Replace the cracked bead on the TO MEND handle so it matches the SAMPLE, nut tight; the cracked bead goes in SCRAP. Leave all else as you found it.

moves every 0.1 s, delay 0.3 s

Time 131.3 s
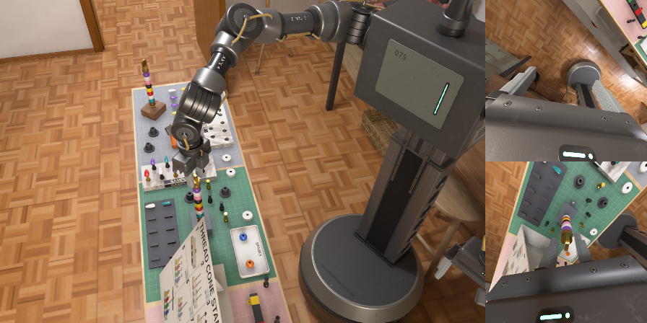C548 R466735442500600500535500594031e498644491 L606695335500600500438500578110e665611347

R500499500500440499500
R500498500500440499500e501498500
R500498500500440500500e500499500
R501498500499440500500e499499502
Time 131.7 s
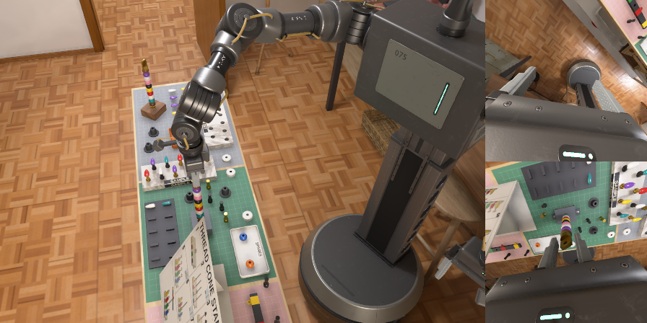C548 R466734442500600500457500591031e498644491 L606695335500600500438500578110e665611347

R500499500500440500500e500499501
R500498501500440500500e500500500
R500499500500440500500
R500499500500440500500e501497499
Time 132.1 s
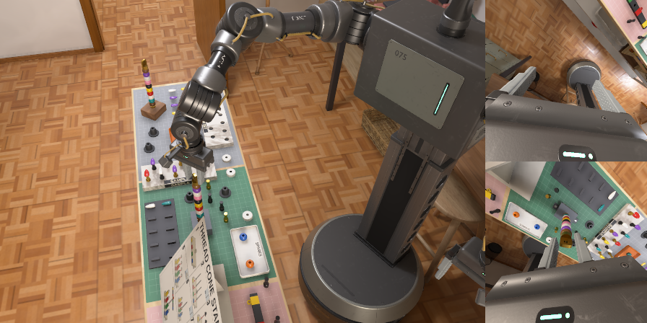C548 R466733441500600500405500532031e498643491 L606695335500600500438500578110e665611347

R500498500500440500500e500499500
R501498500500444500500
R500499500500462500500
R500499500500483500500
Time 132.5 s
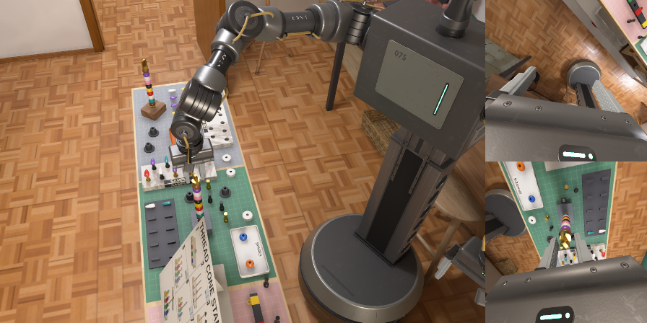C548 R466733442500600500407500464031e498643491 L606695335500600500438500578110e665611347

hold
R500499500500500500469
hold
hold
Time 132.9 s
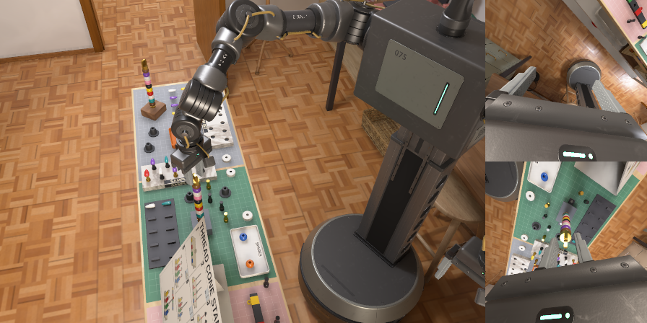C548 R466733442500600500438500421031e499642491 L606695335500600500438500578110e665611347

hold
hold
hold
hold
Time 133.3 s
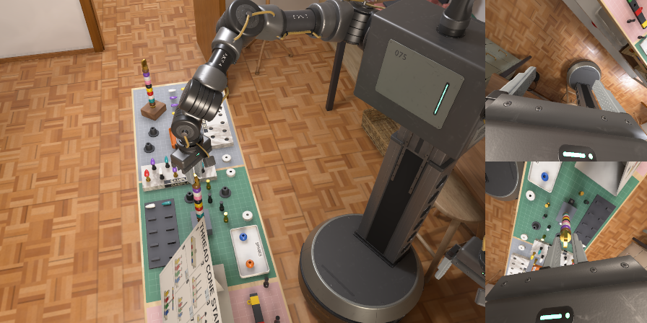C548 R466732441500600500438500421014e499641491 L606695335500600500438500578110e665611347

hold
R500501500500521500500
R500501500500542500500
R500501500500556500500
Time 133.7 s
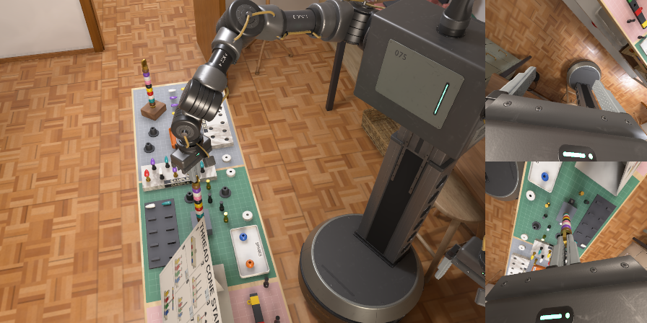C548 R466732441500600500438500421005e499641491 L606695335500600500438500578110e665611347

R500501500499557500500
R500501501499558500500
R500501501499558500500e497507503
R499501500500558500500e500501500
